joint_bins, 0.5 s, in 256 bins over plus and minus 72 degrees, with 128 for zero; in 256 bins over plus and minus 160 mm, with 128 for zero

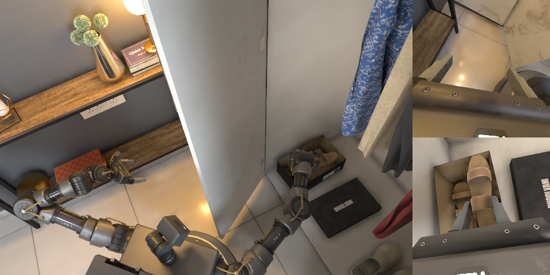R joints 83 29 -71 44 -67 -47 -50, 780 -453 266, 48 -43 -76, -66 -75 1, 40. L joints 14 116 31 143 -51 25 -39, 371 307 533, 56 -38 -73, -55 -83 2, 110. Torso joints 15. Camera -166 -416 1899, 48 29 -83, 33 -93 -13

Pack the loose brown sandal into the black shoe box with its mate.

127 125 127 124 132 129 125 80 128 128 128 128 128 128 128 255 128
